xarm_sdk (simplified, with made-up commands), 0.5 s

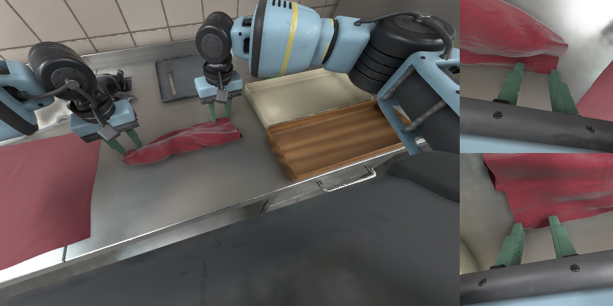R 554 -102 24, 0 1 -100, -6 100 1, 35. L 514 160 24, 0 0 -100, -15 99 0, 35. Base. Head -17 57. Camera 190 -21 389, 52 -16 -84, -29 -96 0
right.set_servo_cartesian([553.7, -102.4, 24.2, 179.2, -0.1, -176.5])
right.set_gripper_position(271)
left.set_servo_cartesian([514.3, 159.7, 24.0, 179.9, 0.0, -171.5])
left.set_gripper_position(272)
base.move(0.0, 0.0, 0.0)
head.move(-17.1, 57.3)

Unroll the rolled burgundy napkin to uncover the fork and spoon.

right.set_servo_cartesian([553.9, -102.3, 11.1, 179.2, 0.0, -176.5])
right.set_gripper_position(247)
left.set_servo_cartesian([514.4, 159.7, 11.5, 180.0, 0.0, -171.0])
left.set_gripper_position(249)
base.move(0.1, 0.1, 0.0)
